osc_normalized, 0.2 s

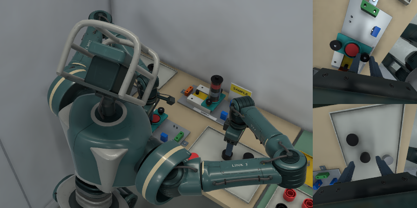R 414 -199 80, -1 0 -100, -96 -26 1, 63. L 279 104 75, 0 1 -100, -93 -37 0, 27. Base. Camera -390 -606 1192, 49 49 -72, 71 -70 1

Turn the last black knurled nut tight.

[0.000, 0.000, 0.000, 0.000, 0.000, 0.000, -0.15, 0.001, 0.001, 0.006, 0.003, -0.005, -0.008, 0.33, 0.000, 0.000, 0.000]
